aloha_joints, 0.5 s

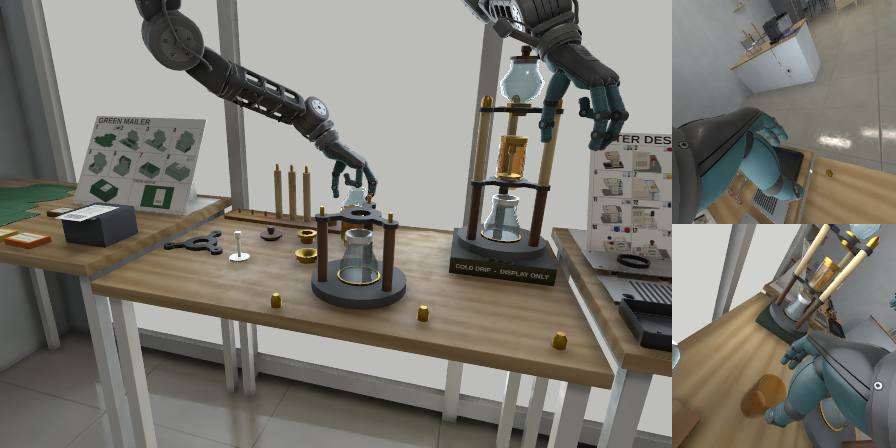R joints -16 -8 -94 59 123 53 -104, -44 223 882, 2 1 -100, 72 69 3, 71, tips 15 4 124, 24 90 126, 6 90 125, -10 40 66. L joints -5 59 -25 115 23 -51 46, 450 327 1074, 0 -1 -100, -100 1 0, 69, tips 15 -5 125, 24 -89 126, 6 -89 125, -10 -40 66. Torso joints 659. Base. Camera 859 -290 1146, -84 44 -32, 46 89 1
[-0.095, 1.027, -0.430, 2.010, 0.397, -0.883, 0.799, 0.72, 0.015, -0.005, 0.125, 0.024, -0.089, 0.126, 0.006, -0.089, 0.125, -0.010, -0.040, 0.066, -0.281, -0.138, -1.635, 1.030, 2.141, 0.924, -1.807, 0.74, 0.015, 0.004, 0.124, 0.024, 0.090, 0.126, 0.006, 0.090, 0.125, -0.010, 0.040, 0.066, 0.659, 0.000, 0.000, 0.000]

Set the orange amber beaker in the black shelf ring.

[-0.094, 1.026, -0.430, 2.010, 0.397, -0.883, 0.798, 0.72, 0.015, -0.005, 0.125, 0.024, -0.090, 0.126, 0.006, -0.089, 0.125, -0.010, -0.040, 0.066, -0.262, -0.114, -1.630, 1.058, 2.186, 0.859, -1.901, 0.75, 0.015, 0.003, 0.124, 0.024, 0.090, 0.125, 0.006, 0.091, 0.125, -0.010, 0.040, 0.066, 0.659, 0.000, 0.000, 0.000]
